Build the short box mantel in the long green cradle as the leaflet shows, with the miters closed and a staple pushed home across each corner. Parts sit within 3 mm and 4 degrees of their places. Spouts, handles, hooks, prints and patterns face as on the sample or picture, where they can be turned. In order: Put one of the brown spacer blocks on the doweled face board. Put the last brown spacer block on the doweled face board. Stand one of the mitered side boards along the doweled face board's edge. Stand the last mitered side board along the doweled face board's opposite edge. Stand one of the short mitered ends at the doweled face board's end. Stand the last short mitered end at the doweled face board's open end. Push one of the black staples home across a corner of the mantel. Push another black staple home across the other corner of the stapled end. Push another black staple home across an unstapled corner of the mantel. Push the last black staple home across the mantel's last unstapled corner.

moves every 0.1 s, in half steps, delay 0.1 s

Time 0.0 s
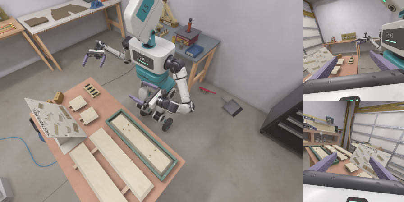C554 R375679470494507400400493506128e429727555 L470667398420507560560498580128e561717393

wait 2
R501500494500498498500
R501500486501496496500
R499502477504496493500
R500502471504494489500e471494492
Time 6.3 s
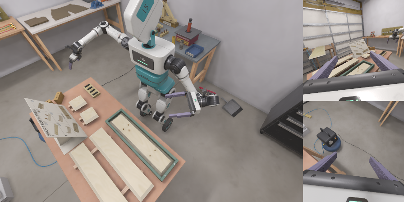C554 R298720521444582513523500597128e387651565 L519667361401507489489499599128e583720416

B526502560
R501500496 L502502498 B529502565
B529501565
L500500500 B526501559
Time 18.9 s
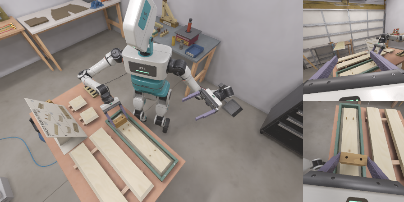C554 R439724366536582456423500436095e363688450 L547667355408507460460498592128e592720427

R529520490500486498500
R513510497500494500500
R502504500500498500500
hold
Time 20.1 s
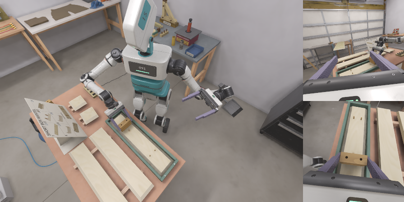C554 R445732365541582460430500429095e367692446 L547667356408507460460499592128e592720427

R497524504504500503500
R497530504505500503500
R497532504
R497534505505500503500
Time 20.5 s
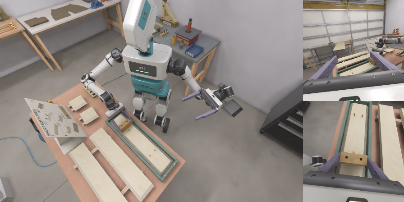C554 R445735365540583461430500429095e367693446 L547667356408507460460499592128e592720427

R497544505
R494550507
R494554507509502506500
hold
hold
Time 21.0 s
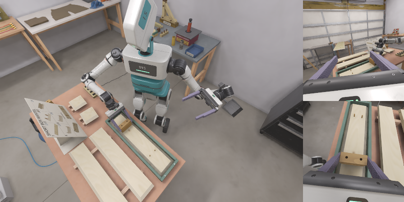C554 R444735365541582460430500429095e367694446 L547667356408507460460499592128e592720427

R497548505
R497540504507500504500
R497528504505500503500
R498518502504500503500
R498510500502500500500
R498504498500500500522
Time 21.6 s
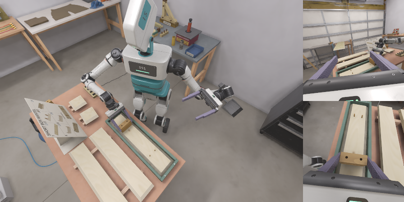C554 R444736365541582460430500429095e367694447 L547667356408507460460499592128e592721427

R498502498
hold
hold
R500498500
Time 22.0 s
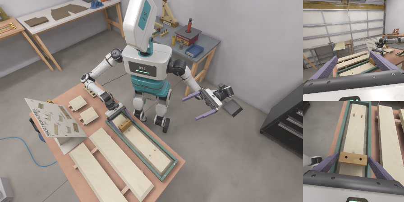C554 R444736364541582460430500429117e367694447 L547667356408507460460499592128e592720427

R500488500
R498474502e495482495
R491456504500504500500
R476442509500508500500
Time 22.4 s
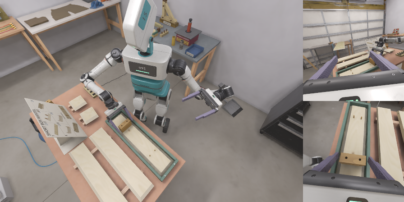C554 R444732365541582460430500429117e366692446 L547667356408507460460499592128e592720427

R452444517500514500500
R430454524498520498500
R414472531498522498500
R403488535498524500460
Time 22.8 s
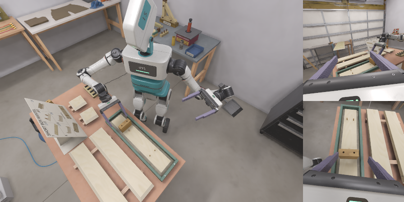C554 R432720369536581454421500438117e361686453 L547667356408507460460498592128e592720427

R398498538500524500460
R396502538500524500460
R396502538500524500460
R396502538500524500474
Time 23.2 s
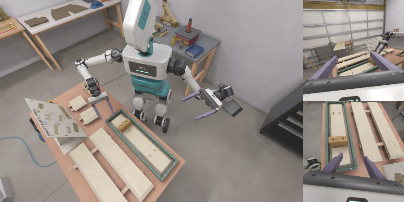C554 R409720377527581447411500454077e354678474 L547667356408507460460499592128e592720427

R396504538500524500500
R396504538500526500500
R396502538500526500500
R396502538500524500500
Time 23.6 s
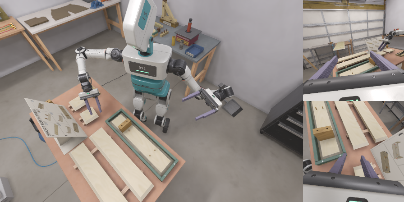C554 R386720386517580443404500472057e354666495 L547667356408507460460499592128e592720427

R398504540500524500500
R396504540500524500500
R396502538500524500500
R396504540500526500500e518472532
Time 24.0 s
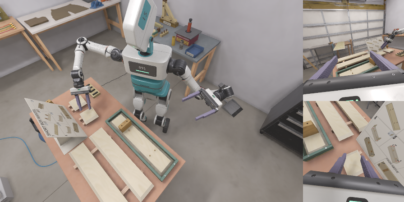C554 R363721394506580440401500490057e358653507 L547667356408507460460499592128e592720427

R396504540500526502500
R396502540500524502500
R396502540500524502500
R396502540498524502500
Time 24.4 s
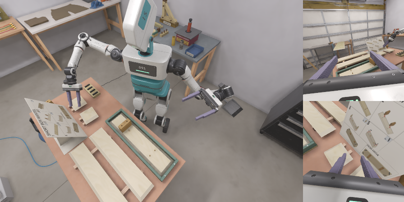C554 R337721404493580440401500511057e362647514 L547667356408507460460499592128e592720427

R396502540498526500500
R395502542498526500500
R397504542498524502500
R395504542497524504500
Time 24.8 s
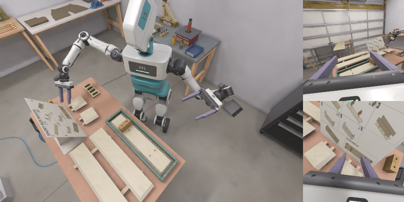C554 R317722412484579441404501527057e363646515 L547667356408507460460498592128e592720427

R396502540497526504500
R396502540498526502500
R396506540498526502500
R397508536497524504500
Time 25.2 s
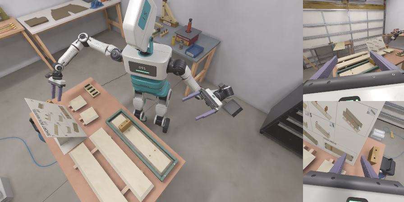C554 R291722422470577443412501547057e361649513 L547667356408507460460499592128e592720427

R400514528497524504500
R408520520495522503500
R431520510497518504500
R456514503499512504500
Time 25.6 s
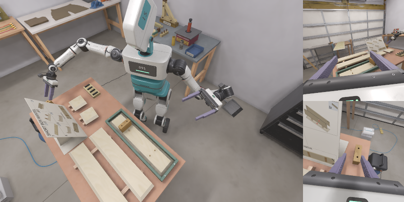C554 R272726427461575447420501560057e357656506 L547667356408507460460499592128e592720427

R480506500499506504500
R494502501
hold
hold
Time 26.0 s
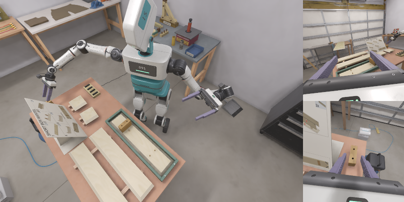C554 R269727427458574448422500562057e357658505 L547667356408507460460499592128e592720427

R497508495
R494516491
R489528483
R482536478
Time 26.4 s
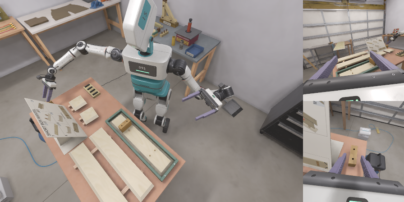C554 R268730425458574448422500562057e356660502 L547667356408507460460499592128e592720427

R481544476
R480544478500502500500
R484536480
R487528483
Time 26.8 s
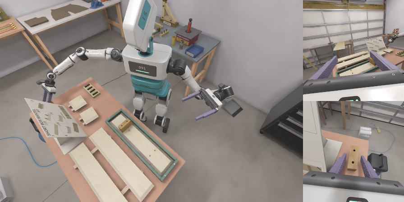C554 R264739421458574448422500563057e354667495 L547667356408507460460499592128e592720427

R490518490
R493510494
R498504498
hold
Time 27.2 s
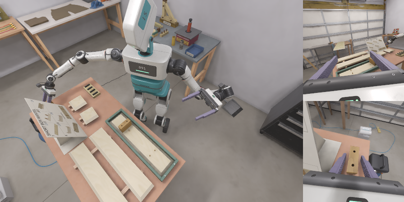C554 R262742419458574448422500563057e354672489 L547667356408507460460499592128e592720427

hold
R500500500500500500460
R500500500500500500460
R500500500500500500460
hold
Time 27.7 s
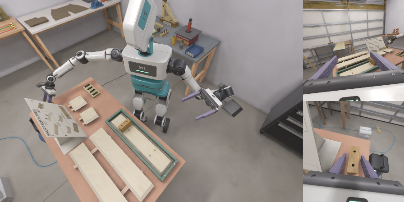C554 R262742419458574448422500563049e354672490 L547667356408507460460499592128e592720427

R500500500500500500462
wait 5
R500492500
R505480503
R520462510
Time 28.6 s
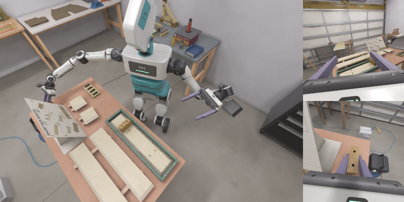C554 R263741419458574448422500563034e354670491 L547667356408507460460499592128e592720427

R540452516500500498500
R562452525
R581456531502500498500
R595466534e533428576
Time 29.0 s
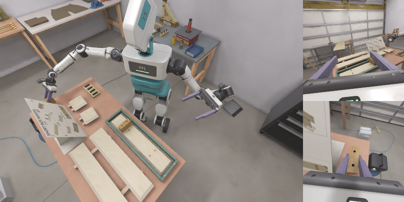C554 R270733422458574448422500563034e356661502 L547667356408507460460499592128e592720427

R600474531501500496500
R603482525501500496500
R606486522503500496500
R608488512e536446532
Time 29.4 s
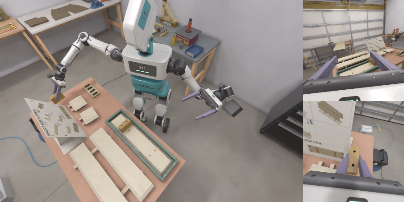C554 R295726430458576450423499564034e366641518 L547667356408507460460499592128e592720427

R607490506503500496500e534462532
R608492500
R607492496
R603490485500502498500
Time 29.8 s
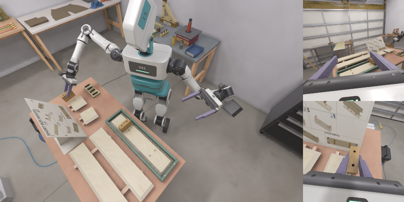C554 R316724431459577451423500564034e371635523 L547667356408507460460498592128e592720427

R596488471503502496500
R582486450
R568484430
R558484416500502498500
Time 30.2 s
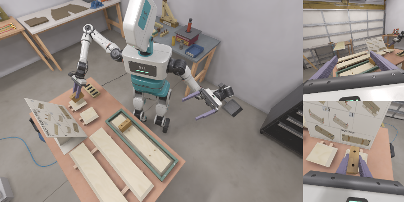C554 R337722425459578453424500565034e372638525 L547667356408507460460499592128e592720427

R555486411
R561486413
R566486418500500500500
R573488425
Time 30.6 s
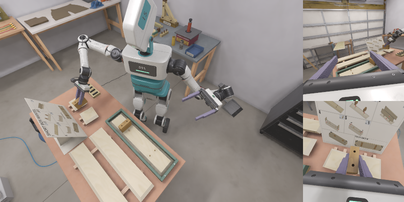C554 R350718406460579453425500566034e359653509 L547667356408507460460499592128e592720427

R578490430
R586490438500502500500
R591490445
R596488452e514550372
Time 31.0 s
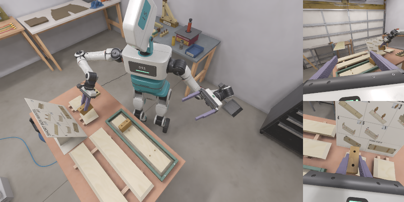C554 R369715389459579454425500566034e354676476 L547667356408507460460499592128e592720427

R600490461e526536375
R602490470e531514380
R604488479e536484383
R604486489500500500500e542466388
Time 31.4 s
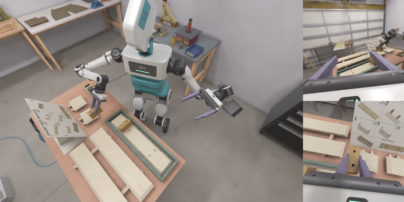C554 R389713382459579454425500567034e358680456 L547667356408507460460499592128e592720427

R605484495e547448393
R598482492500502500500e551430400
R584478481498504500500e557422414
R565478454498502500500e555422434 Le500502498
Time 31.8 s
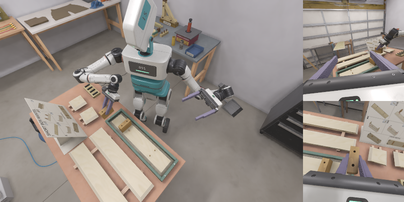C554 R411710379458578454426499567034e369669431 L547667356408507460460499592128e592720427

R546480428498502502500e553422450
R529482408e550422463
R517484399496500501500e544432474
R507486397496500501500e541456478
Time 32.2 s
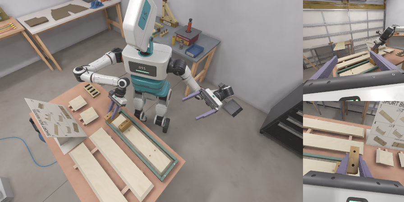C554 R422705362455577454428499569034e383648418 L547667356409507460460499592128e592720427

R501488404496500501500
R499490426496500501500
R500494453
R499498477
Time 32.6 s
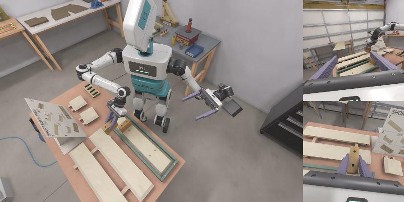C554 R423703345453575453429499570034e389646414 L547667355408507460460498592128e592720427

hold
hold
hold
hold
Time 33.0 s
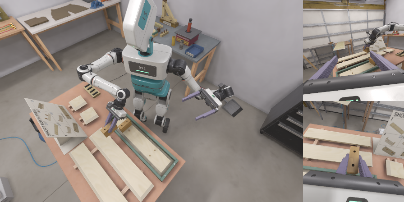C554 R423702342454575452428500570034e390646414 L547667356408507460460499592128e592720427

B500500503
B500500510
B500500517
B500500524
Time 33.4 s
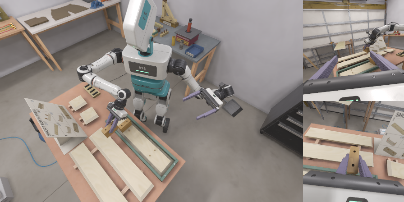C554 R425703341455575451427500568034e391646412 L549667357409507459458499591128e593720428

R502498498 B500500531
L502500500 B500500537
B500500543
R502500500 B500500549
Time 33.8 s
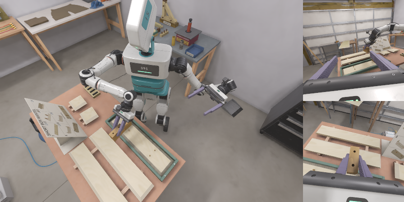C554 R439702335460575447421500561034e397646403 L561667363414507450449498586128e596720438

B500500555
B500500560
L500500502 B500500565
L500500502 B500500569
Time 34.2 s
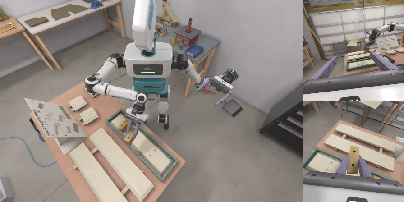C554 R467702327471575440410500544034e414646384 L581667379426507433433499574128e601720461

B500500573
B500500576
R502498500 L502500500 B500500578
R502498500498498500500 B500500580
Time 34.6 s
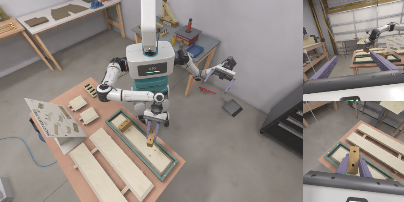C554 R496703325483575436403500525034e430646373 L597667400441507420420498559128e601720480

B500500581
B500500582
B500500583
B500500583
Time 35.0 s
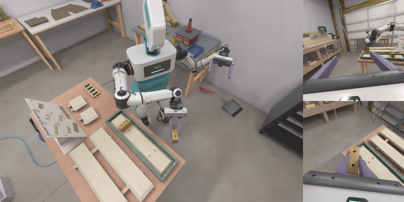C554 R533702331501574433400500499034e456646360 L612667428463507408407498537128e595720507

B500500581
B500500580
L498500500 B500500578
B500500575
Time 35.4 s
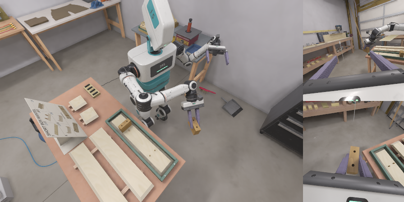C554 R566702346517574435403500474034e485646355 L618667460487507401401499513128e582720532

B500500571
R498500500 B500500567
B500500563
B500500559
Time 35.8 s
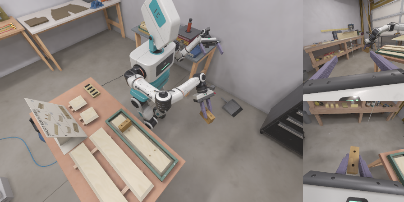C554 R591702365531574441411500454034e510646357 L618667488508507401400499492128e566720551

L500500498 B500500554
B500500548
B500500542
B500500535
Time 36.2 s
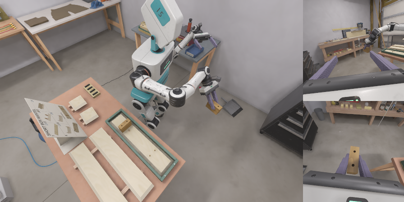C554 R606702383540574446420500440034e529646361 L613667508524507403403498476128e552720562

R498500498 B500500529
L500500498 B500500522
R500500498500502500500 B500500515
L500500498 B500500508
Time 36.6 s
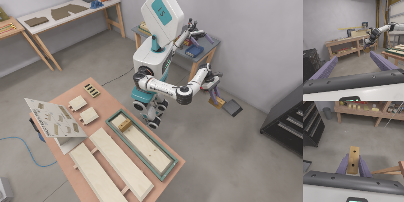C554 R613702392544574450425500434034e539646365 L610667517532507406405498468128e543720568

R498500500 B502500503
B510500500
B522500500
B534500500
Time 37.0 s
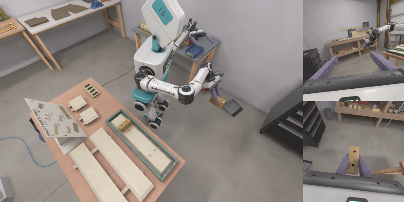C554 R616702392545574450425500434034e542646365 L612667517533507406406499467128e543720568

B544500500
B552500500
B558500500
B562500500
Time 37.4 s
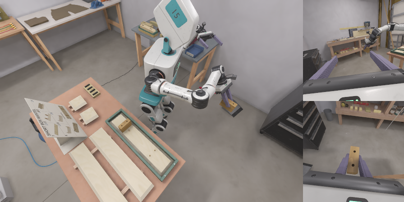C554 R635702384544574450425500434034e559646358 L631667509533507406406499467128e560720560

B564500500
B564500500
B560500500
B555500500
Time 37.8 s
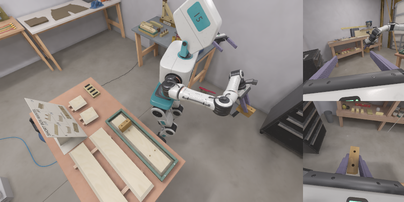C554 R661703373544574450425500434034e584646347 L657667498533507406406498467128e586720549

B548500500
B539500500
B528500500
R498496502 B516500500
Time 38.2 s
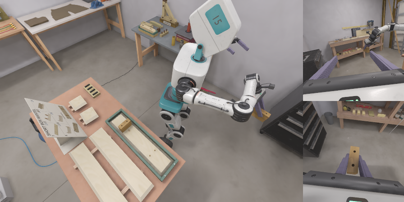C554 R679703365544574450425500434034e604646338 L675667490533507406406498467128e606720540

hold
B500500496
B499500489
B500500481
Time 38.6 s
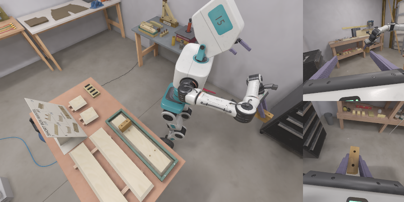C554 R680702362544574449424500435034e606646336 L678667487531507405405499469128e611720538

B500500474
R498500498 L500500498 B500500468
B500500461
B501500455
